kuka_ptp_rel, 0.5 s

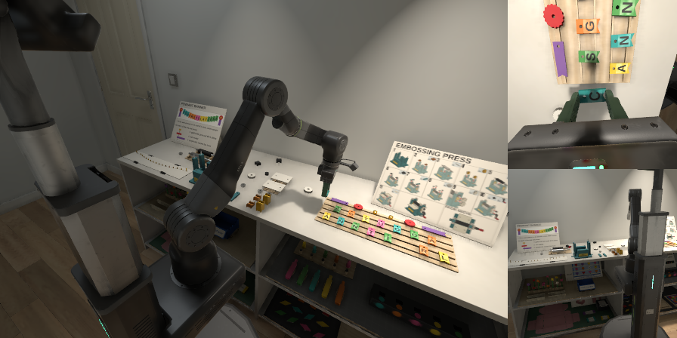R joints 14 46 69 0 65 66, 609 -203 94, 0 0 -100, -98 -18 0, 45. Torso joints 401. Base. Camera -228 -455 654, 69 53 -49, 61 -79 1

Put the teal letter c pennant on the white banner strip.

PTP_REL {A1 -0.19, A2 -0.08, A3 0.11, A4 -0.11, A5 -0.05, A6 0.23}
GRIP(35.2)
SET_base({forward 2.0, left 44.7, turn_left 1.09})
